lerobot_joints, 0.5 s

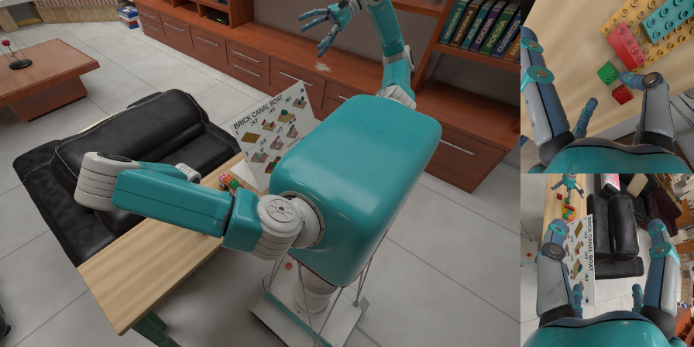R joints 37 80 24 118 -61 85 -89, 356 -307 504, 48 69 -54, 82 -58 -1, 126, tips 0 -73 123, 72 0 123, 0 72 123, -72 0 123. L joints 100 55 -125 116 -102 41 -6, 415 243 62, 13 -2 -99, 3 -100 2, 47, tips 0 30 123, 96 0 109, 0 -30 123, -90 0 114. Torso joints 450. Base. Camera -119 489 858, 45 -50 -74, -76 -65 -2
{"right_j1.pos": 36.7, "right_j2.pos": 79.7, "right_j3.pos": 23.7, "right_j4.pos": 118.3, "right_j5.pos": -60.8, "right_j6.pos": 84.6, "right_j7.pos": -88.9, "right_grip.pos": 100, "right_thumb_x.pos": 0.0, "right_thumb_y.pos": -72.6, "right_thumb_z.pos": 123.2, "right_index_x.pos": 72.4, "right_index_y.pos": 0.0, "right_index_z.pos": 123.3, "right_middle_x.pos": 0.0, "right_middle_y.pos": 72.4, "right_middle_z.pos": 123.3, "right_ring_x.pos": -72.4, "right_ring_y.pos": 0.0, "right_ring_z.pos": 123.3, "left_j1.pos": 100.5, "left_j2.pos": 54.5, "left_j3.pos": -125.4, "left_j4.pos": 115.7, "left_j5.pos": -101.8, "left_j6.pos": 41.1, "left_j7.pos": -5.6, "left_grip.pos": 38, "left_thumb_x.pos": 0.0, "left_thumb_y.pos": 30.4, "left_thumb_z.pos": 122.6, "left_index_x.pos": 96.2, "left_index_y.pos": 0.0, "left_index_z.pos": 108.5, "left_middle_x.pos": 0.0, "left_middle_y.pos": -30.4, "left_middle_z.pos": 122.8, "left_ring_x.pos": -89.9, "left_ring_y.pos": 0.0, "left_ring_z.pos": 113.9, "t1.pos": 450.5, "forward.pos": 0.0, "left.pos": 0.0, "turn_left.pos": 0.0}

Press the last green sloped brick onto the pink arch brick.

{"right_j1.pos": 36.5, "right_j2.pos": 79.6, "right_j3.pos": 23.9, "right_j4.pos": 118.5, "right_j5.pos": -60.8, "right_j6.pos": 84.6, "right_j7.pos": -89.0, "right_grip.pos": 100, "right_thumb_x.pos": 0.0, "right_thumb_y.pos": -72.5, "right_thumb_z.pos": 123.2, "right_index_x.pos": 72.3, "right_index_y.pos": 0.0, "right_index_z.pos": 123.3, "right_middle_x.pos": 0.0, "right_middle_y.pos": 72.3, "right_middle_z.pos": 123.3, "right_ring_x.pos": -72.3, "right_ring_y.pos": 0.0, "right_ring_z.pos": 123.3, "left_j1.pos": 93.2, "left_j2.pos": 48.7, "left_j3.pos": -121.1, "left_j4.pos": 99.9, "left_j5.pos": -78.4, "left_j6.pos": 46.8, "left_j7.pos": -29.0, "left_grip.pos": 38, "left_thumb_x.pos": 0.0, "left_thumb_y.pos": 30.2, "left_thumb_z.pos": 122.5, "left_index_x.pos": 95.6, "left_index_y.pos": 0.0, "left_index_z.pos": 108.4, "left_middle_x.pos": 0.0, "left_middle_y.pos": -30.9, "left_middle_z.pos": 122.9, "left_ring_x.pos": -93.5, "left_ring_y.pos": 0.0, "left_ring_z.pos": 110.4, "t1.pos": 451.1, "forward.pos": 0.0, "left.pos": 0.0, "turn_left.pos": 0.0}
